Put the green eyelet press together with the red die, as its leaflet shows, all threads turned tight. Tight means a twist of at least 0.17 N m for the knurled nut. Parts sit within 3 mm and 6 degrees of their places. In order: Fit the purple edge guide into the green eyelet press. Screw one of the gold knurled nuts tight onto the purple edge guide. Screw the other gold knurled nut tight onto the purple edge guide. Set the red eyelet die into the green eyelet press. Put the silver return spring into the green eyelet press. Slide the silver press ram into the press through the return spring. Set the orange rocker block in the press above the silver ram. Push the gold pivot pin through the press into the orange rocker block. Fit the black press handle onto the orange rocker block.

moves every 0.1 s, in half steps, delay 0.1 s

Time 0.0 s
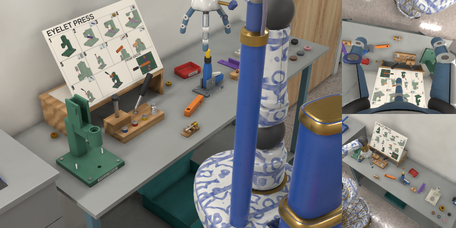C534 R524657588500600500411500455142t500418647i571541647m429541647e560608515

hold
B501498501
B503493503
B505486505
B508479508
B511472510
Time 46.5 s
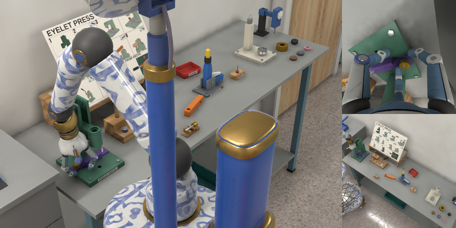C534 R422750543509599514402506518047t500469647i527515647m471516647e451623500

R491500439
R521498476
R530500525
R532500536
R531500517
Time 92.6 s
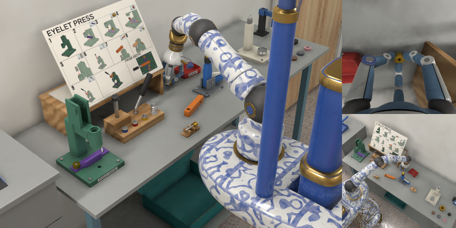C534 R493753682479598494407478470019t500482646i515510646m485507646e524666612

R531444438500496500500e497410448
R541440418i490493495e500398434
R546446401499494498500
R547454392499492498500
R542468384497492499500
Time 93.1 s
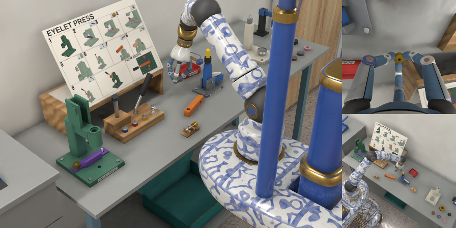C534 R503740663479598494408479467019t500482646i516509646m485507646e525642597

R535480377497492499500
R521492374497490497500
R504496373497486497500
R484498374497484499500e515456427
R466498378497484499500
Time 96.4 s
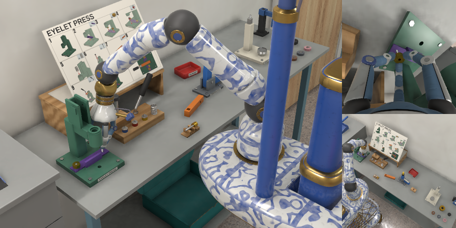C534 R437744566486598484434478428019t500483645i516509646m486508646e505633550

R500510500
R500510500
R500510500i490493495m508495496
R500510500
R500510500
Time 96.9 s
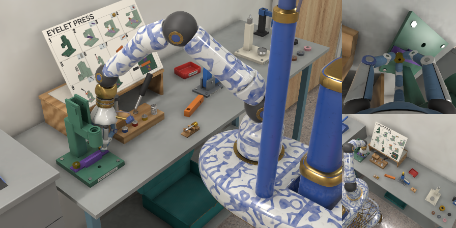C534 R437747566486598484434478428019t500483645i516509646m486508646e504634550

R500510500
hold
R500498500
hold
hold
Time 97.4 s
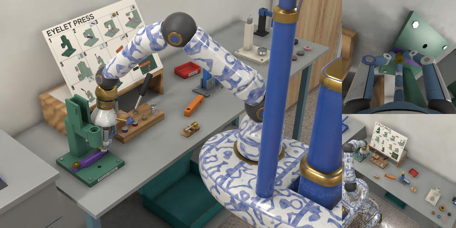C534 R437748566485598484434478428019t500483645i516509646m486508646e504635550

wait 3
R504502501502502499500t500505498i492495496m507497497
R508506504504504499500t500502499i497498499m502499499
R510508505504504499500t500499500i501500500m499500500
R511508507504504499500t500498500
R511508507504504499500t500496501i502500500m500499500
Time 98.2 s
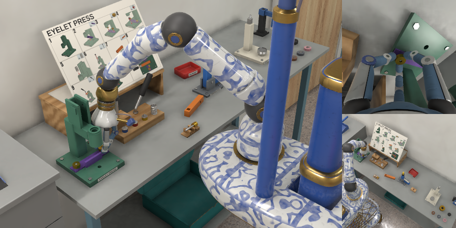C534 R438749566486598486433480429021t500484645i517511647m483510647e504634550

R510506505504504499500t500496500i502500499m500499499
R508504506504502499500t500494501i505502500m496501499
R506502498t500490501i509505500m492504498
R506500462t500491501i507504500m491504498
R509500435
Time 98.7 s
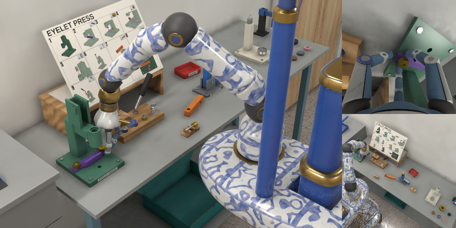C534 R440750567486598489431483430034t500476646i523513647m478512647e504634548

R514500468m498502500
R518498521t500499500m502500500
R514500540m502500501
R512500534m502495500
R522500533m503489499
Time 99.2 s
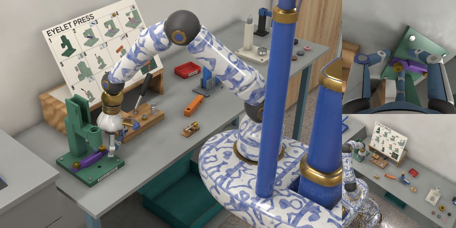C534 R442750563486598489431482429050t500469646i527515646m471525647e506632547

R525500536m505486498
R488500515m510487498
R443498484m506493498
R459502449m501500500e480516462
R505500435m498502500e506492458
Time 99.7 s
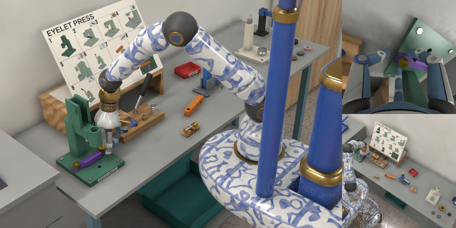C534 R438750566486598489431483430043t500469646i527515646m475512646e504634549

R526498472m498503501e516482484
R524500521
R515500542
R513500536m499497500
R521500537m498490499
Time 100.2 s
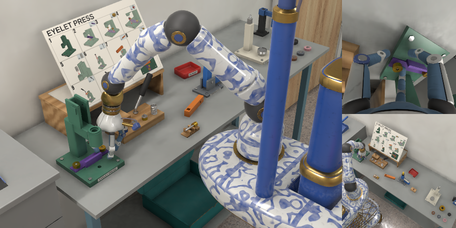C534 R442750564486598489431482429050t500469646i527515646m474527647e506632546

R526500538m501486498
R489500517m506483497
R443498484m506490498
R459502449m502499500
R505500435m500503501
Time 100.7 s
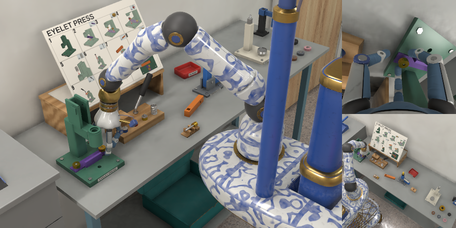C534 R438750566486598489431483430044t500469646i527515646m473512646e504634549

R529498473
R523500524
R514500540
R512500534m499497500
R523500536
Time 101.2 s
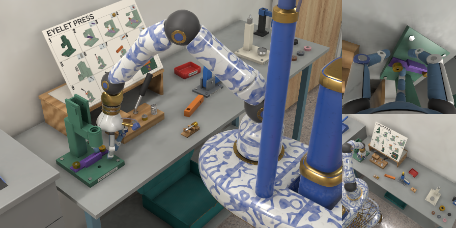C534 R442750564486598489432482429050t500469646i527515646m474526647e506632547

R527500539m503488498e508496510
R487500517m507484497e489512498
R443498482m507487497
R459500449m501497500
R505500435m499501501
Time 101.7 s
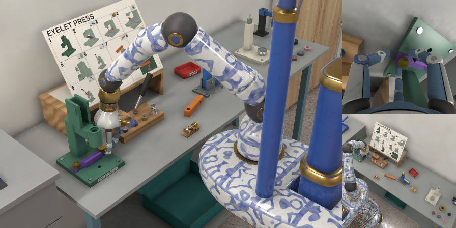C534 R440750567486598489431483430044t500469646i527515646m474514646e504634548

R527498474m499503501
R525500523
R516500539m499501500
R512500534m498497500
R521500537m499490499
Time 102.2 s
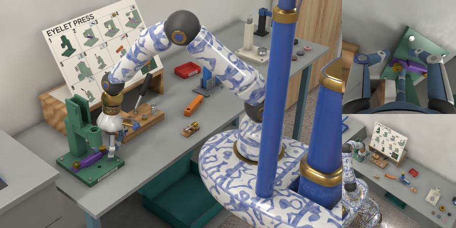C534 R442750563486598489431482429050t500469646i527515646m473526647e506632547

R527500539m502486498
R489500517m506484497
R443498484m506492498
R458502447m502500500e482516462
R505500435m500503501
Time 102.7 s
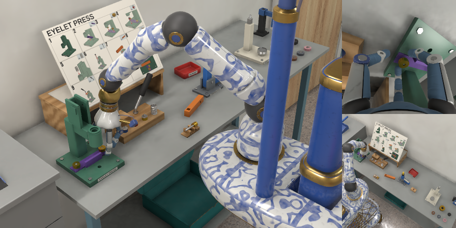C534 R440750567486598489431483430045t500469646i527515646m473513645e504634549

R527498474
R523498524
R514500540
R514500533m499496500
R523500534
